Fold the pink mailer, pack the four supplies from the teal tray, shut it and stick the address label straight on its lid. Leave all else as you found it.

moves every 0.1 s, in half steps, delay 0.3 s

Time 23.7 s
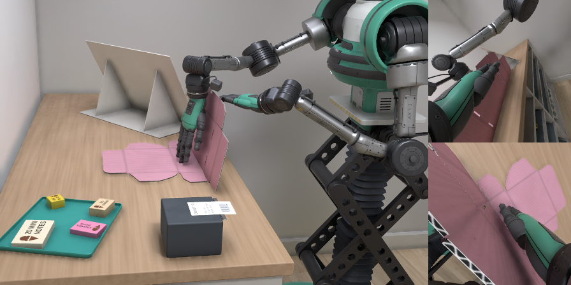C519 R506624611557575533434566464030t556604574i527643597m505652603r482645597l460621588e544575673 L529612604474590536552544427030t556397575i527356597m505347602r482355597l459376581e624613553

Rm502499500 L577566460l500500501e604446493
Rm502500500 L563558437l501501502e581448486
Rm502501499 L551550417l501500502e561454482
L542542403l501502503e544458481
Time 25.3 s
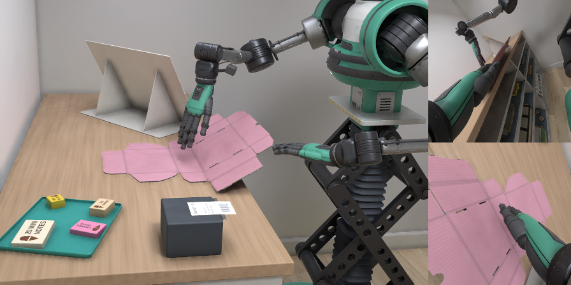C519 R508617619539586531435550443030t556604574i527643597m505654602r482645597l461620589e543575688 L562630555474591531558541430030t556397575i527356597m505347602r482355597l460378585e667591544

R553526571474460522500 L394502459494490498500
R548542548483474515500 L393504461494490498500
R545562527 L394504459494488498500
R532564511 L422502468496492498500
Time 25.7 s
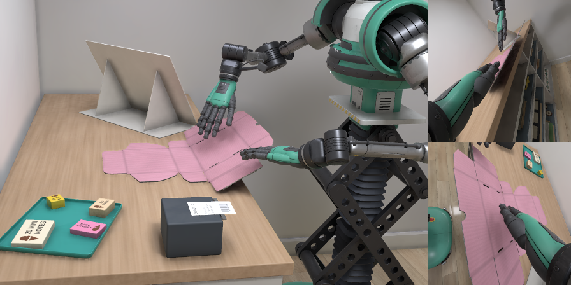C519 R519621636512597519450522416030t556604574i527643597m505654602r482645597l461620589e559581720 L541630547475593527563537432030t556397575i527356597m505347602r482355597l460378585e650596532

R516552504i500501499 L461500484
R504540502i500500499
R502536501
R504534502504500495500
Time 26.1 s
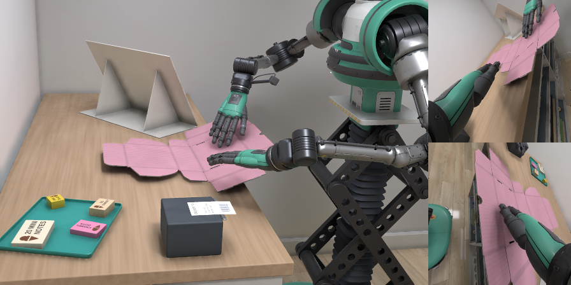C519 R526632641506599514456516412030t556604574i527644597m505654602r482645597l461620588e571582732 L523631540475594524568534435030t556397575i527356597m505347602r482355597l460378585e632597525

R503534503512500492500
R503526503512500492500m500500499
Ri500500501
R503518503509500493500
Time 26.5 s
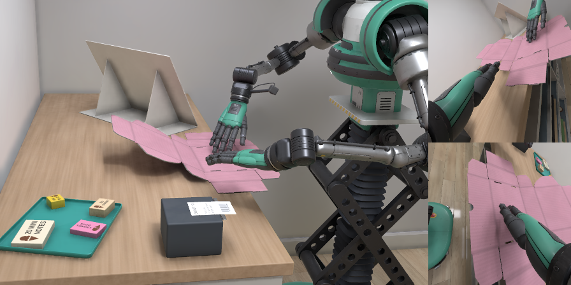C519 R527639641508598515456517412031t556604574i527643596m504656599r482645597l461620588e572584731 L523631540475594523568534435030t556397575i527356597m505347602r482355597l460378585e631597525

Rm500494508 L498502499
Ri500498503m500493509r501497503
Rm500492510
Rm500492511r501497503
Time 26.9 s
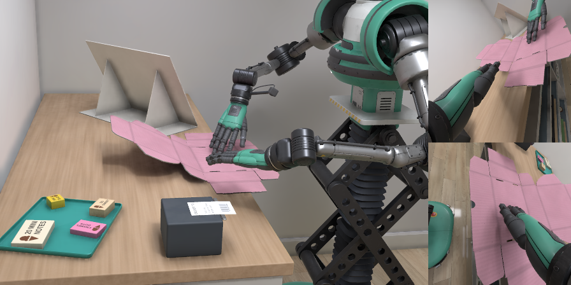C519 R527640642508598516456518412034t556604574i527645595m504660593r482647595l460621588e572585730 L523631540475594523568534435030t556397575i527356597m505347602r482355597l460378585e631597525

Ri500496504m500491512r501497503
Ri500496504m500491512r501497503 L500502500
Ri500497503m500490512r501497503
Ri501499500m500489513r501497504
Rm500488514r501497504
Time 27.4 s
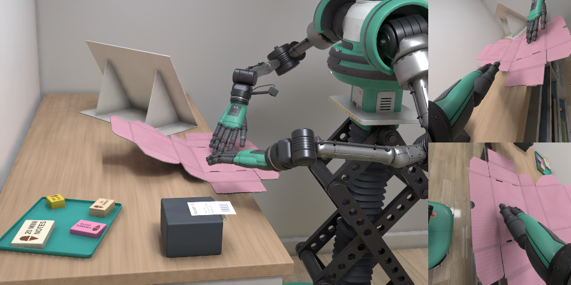C519 R527640641508599515456517412033t556604574i526644597m504658595r482645596l460621588e572585730 L523631540475594523568534435030t556397575i527356597m505347602r482355597l460378585e631597525

Rm500487515r501497504
Rm500486515r501498502 L481504499497498501500
Rm500486515r501498502 L434516497490494504500
Ri500501500m500485516 L389528496481492505500
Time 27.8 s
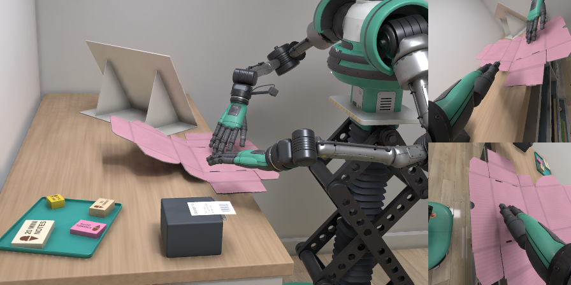C519 R527640641507599515456517412032t556604574i527643597m504658597r482644598l460621588e572585730 L524631540475594523568534435030t556397575i527356597m505347602r482355597l460378585e631597525

Rm501484517r501499502 L363534496475492507500
Rm501483518 L361534497475492509500
Rm501482518r501499501 L363534498474490511500
Rm500481519l500499500 L364536500477492510500
